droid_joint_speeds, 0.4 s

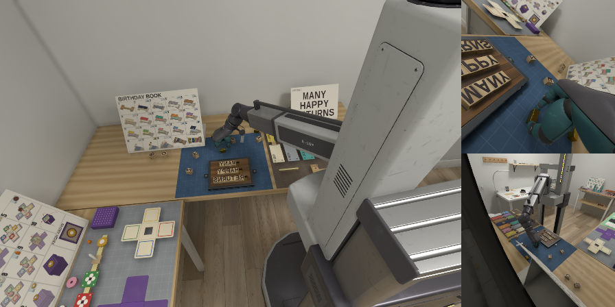R joints -28 74 136 38 -62 -78, 556 389 25, 0 0 -100, -2 100 0, 7, tips 15 27 122, 15 64 122, 6 33 79, -8 29 72, -16 31 63. Torso joints 692. Base. Camera -271 419 848, 69 -6 -72, -17 -98 -8

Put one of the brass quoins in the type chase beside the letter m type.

[0.01, 0.11, -0.012, -0.01, -0.24, -0.15, 1.00, 0.000, 0.000, 0.000, 0.000, 0.000, 0.000, 0.000, -0.004, -0.012, 0.001, -0.003, -0.011, -0.001, 0.003, -0.008, 0.000, 0.000, 0.000, 0.000]
